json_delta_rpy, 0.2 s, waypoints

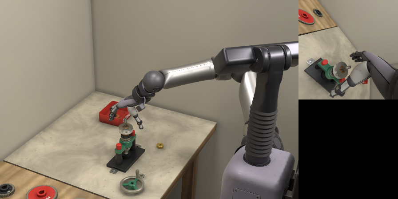R 539 -180 999, 0 0 -100, 100 0 0, 81, tips 13 -19 99, 18 97 100, 3 97 101, -11 98 98. Base. Camera -151 1012 1848, 40 -78 -48, -89 -46 1

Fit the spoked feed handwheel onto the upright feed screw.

{"arm": {"position": {"x": -8.1, "y": 11.4, "z": 29.3}, "rotation": {"roll": 0.0, "pitch": 0.0, "yaw": 0.1}, "thumb": {"thumb_x": 0.0, "thumb_y": -0.2, "thumb_z": -0.1}, "index": {"index_x": 0.0, "index_y": 0.1, "index_z": 0.0}, "middle": {"middle_x": 0.1, "middle_y": 0.1, "middle_z": -0.1}, "ring": {"ring_x": 0.1, "ring_y": -0.7, "ring_z": -0.1}}}
